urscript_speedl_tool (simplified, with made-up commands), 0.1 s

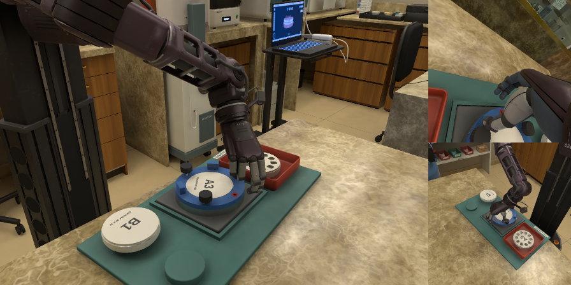R 64 359 547, -1 100 1, 36 2 -93, 40, tips 15 10 105, 20 63 106, 5 62 105, -8 33 55, -18 33 50. Base. Camera 427, 0 45 89, 100 0 0

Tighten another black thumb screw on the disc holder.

speedl(in_tool([0.000, 0.000, 0.000, 0.00, 0.00, 0.00]), a=5)
rq_move(78)
set_thumb([-0.002, 0.023, 0.006])
set_index([0.000, 0.000, 0.000])
set_middle([0.000, 0.000, 0.000])
set_ring([0.000, 0.000, 0.000])
set_little([0.000, 0.000, 0.000])
set_base([0.000, 0.000, 0.00])
